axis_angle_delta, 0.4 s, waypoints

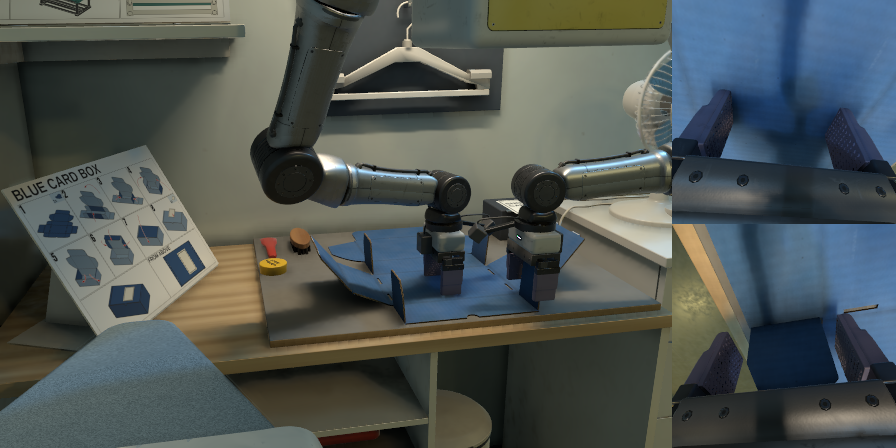R 117 -105 55, 1 0 -100, 99 -14 0, 90. L 248 1 29, 0 0 -100, -99 14 0, 90. Base. Camera -768 541 479, 91 -29 -28, -31 -95 -2

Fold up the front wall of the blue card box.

right position: 0.0 -0.3 0.2; rotation: -0.99 0.12 -0.07 0.1
left position: 0.0 0.0 -1.3; rotation: 0.40 -0.72 0.57 0.3
base: 0.0 0.0 0.0
